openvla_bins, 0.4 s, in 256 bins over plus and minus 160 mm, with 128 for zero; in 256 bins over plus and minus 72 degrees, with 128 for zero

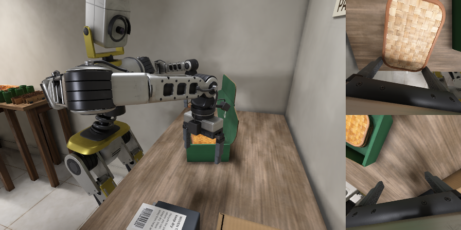R 90 113 607, 3 92 38, 68 26 -68, 110. L 104 -73 1118, 3 92 39, -54 34 -77, 105. Base. Camera 465, -3 -92 -38

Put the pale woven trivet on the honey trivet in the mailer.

128 128 128 128 128 128 255 129 126 111 129 171 146 220 128 128 128
